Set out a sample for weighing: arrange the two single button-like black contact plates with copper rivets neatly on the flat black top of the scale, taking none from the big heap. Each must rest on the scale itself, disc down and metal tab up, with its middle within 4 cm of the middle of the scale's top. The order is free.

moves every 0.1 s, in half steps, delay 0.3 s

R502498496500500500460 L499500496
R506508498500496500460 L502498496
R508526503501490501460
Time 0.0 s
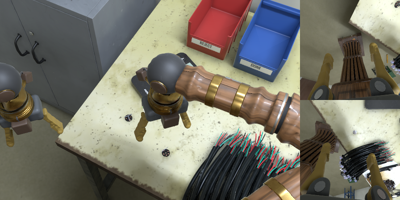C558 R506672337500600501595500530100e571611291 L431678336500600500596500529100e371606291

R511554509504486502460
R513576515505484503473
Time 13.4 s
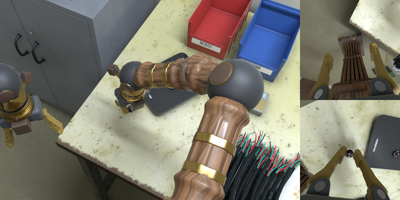C558 R485712378490598519589500546020e536613323 L431678336500600500596500529100e371606291

R584496589503492500500
R576502580503492500500
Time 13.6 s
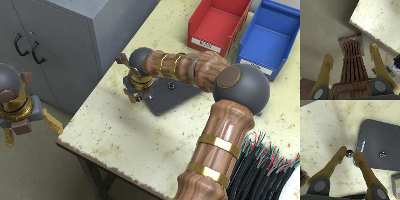C558 R492709386490598517588500548020e539614322 L431678336500600500596500529100e371606291

R563514565503492497500
R547526547501494499500
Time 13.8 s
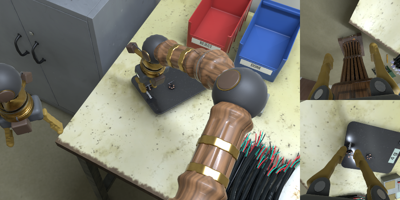C558 R499709395489598517587501550020e539618323 L431678336500600500596500529100e371606291

R528534526
R515536508
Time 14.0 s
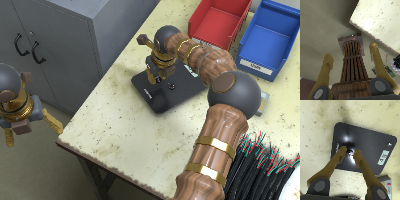C558 R504709401489598517586501551020e538622324 L431678336500600500596500529100e371606291

R506528498
R502518493
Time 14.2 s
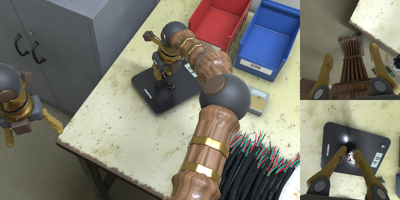C558 R509711406489598516585501553020e535627326 L431678336500600500596500529100e371606291

hold
hold
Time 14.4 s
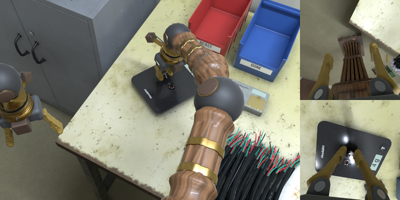C558 R510715408488598516584501554020e533630327 L431678336500600500596500529100e371606291

hold
R501496492501500499520
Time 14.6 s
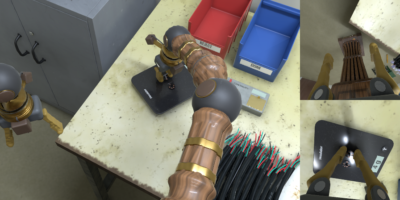C558 R510717409488598517584501554020e532632327 L431678336500600500596500529100e371606291

hold
hold
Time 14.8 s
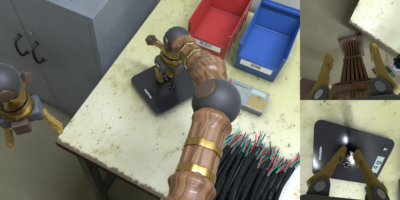C558 R510718409488598517584501554020e532632327 L431678336500600500596500529100e371606291

R502494490
R502490490
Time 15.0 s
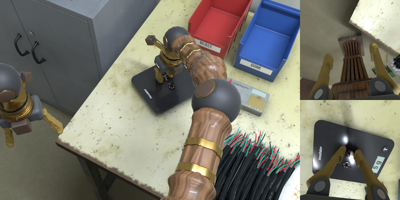C558 R510718409488598517584501554031e532632327 L431678336500600500596500529100e371606291

R503474492
R502452490
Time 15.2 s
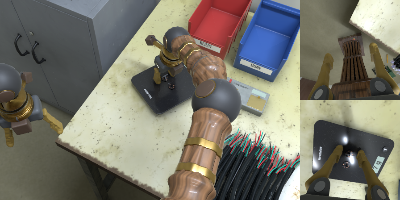C558 R510718409488598517584501554040e532632327 L431678336500600500596500529100e371606291

R502422487e487484506
R501400480e499468499
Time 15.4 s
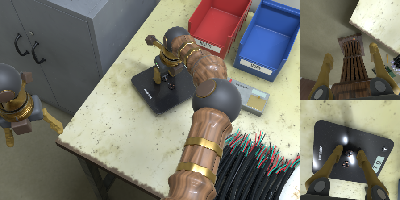C558 R510717409488598517584501554040e532632327 L431678336500600500596500529100e371606291

R501390462e515454490
R499392445e524444479
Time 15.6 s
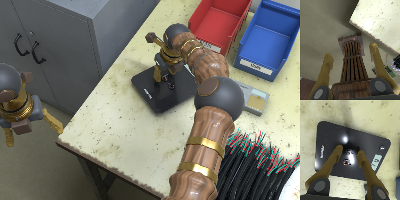C558 R510713409488598517584500554040e533630327 L431678336500600500596500529100e371606291

R500406433e528452475
R498422432
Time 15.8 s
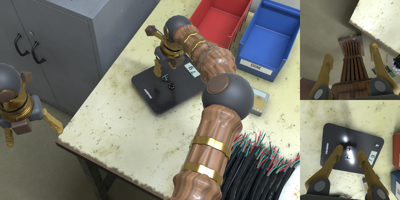C558 R510704407488598518584500554040e536626325 L431678336500600500596500529100e371605291

R501444443
R500460457
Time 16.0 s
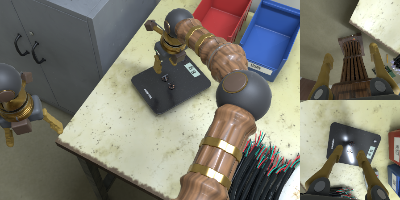C558 R510695403488598518584500554040e541619322 L431678336500600500596500529100e371606291

R502478475
R502488485
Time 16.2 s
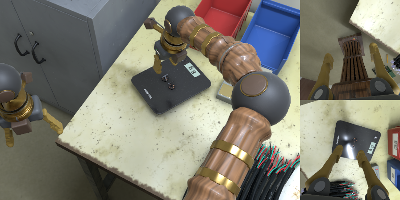C558 R510689397489598518584500554040e546614318 L431678336500600500596500529100e371606291

hold
hold
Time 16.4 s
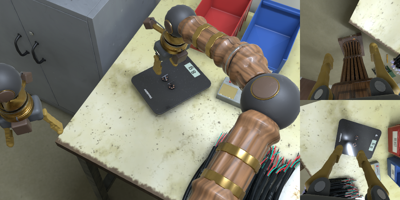C558 R510686395489598518584500554040e549612315 L431678336500600500596500529100e371606291

hold
hold
